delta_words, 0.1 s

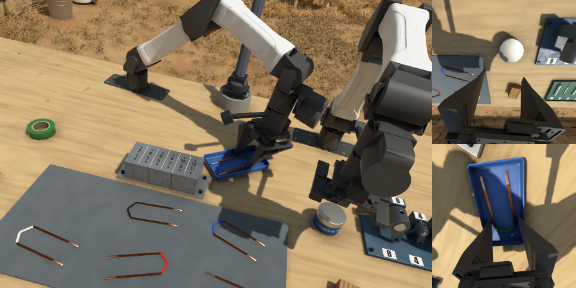R 151 544 623, -14 99 -7, -50 -1 87, 54. L 301 449 421, -3 100 -3, 92 1 -39, 75. Camera 562, 9 63 77, 99 -14 0

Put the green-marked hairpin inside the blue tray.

R left 1 up 2 tipaway 0 close 1
